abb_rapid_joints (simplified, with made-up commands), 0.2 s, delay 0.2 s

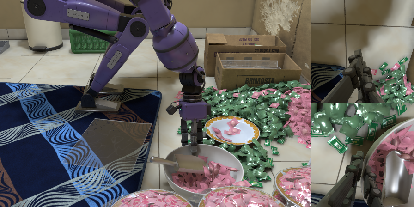R joints 42 73 -52 80 40 -39 39, 408 -530 92, 3 -25 -97, 11 -96 26, 9. L joints 99 69 -127 129 12 -58 -133, 341 220 216, 9 2 -100, 96 25 9, 0. Torso joints 18. Camera 276 -1444 745, 0 88 -47, 100 0 0
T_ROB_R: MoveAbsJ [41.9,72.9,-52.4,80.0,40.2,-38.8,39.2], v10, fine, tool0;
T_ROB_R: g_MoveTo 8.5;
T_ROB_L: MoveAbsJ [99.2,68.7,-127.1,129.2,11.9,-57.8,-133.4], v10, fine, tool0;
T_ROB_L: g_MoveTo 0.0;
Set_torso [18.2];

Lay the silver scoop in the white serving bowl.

T_ROB_R: MoveAbsJ [41.8,73.7,-54.3,81.1,37.8,-37.6,40.2], v40, fine, tool0;
T_ROB_R: g_MoveTo 6.6;
T_ROB_L: MoveAbsJ [99.2,68.7,-127.1,129.1,11.8,-57.7,-133.4], v10, fine, tool0;
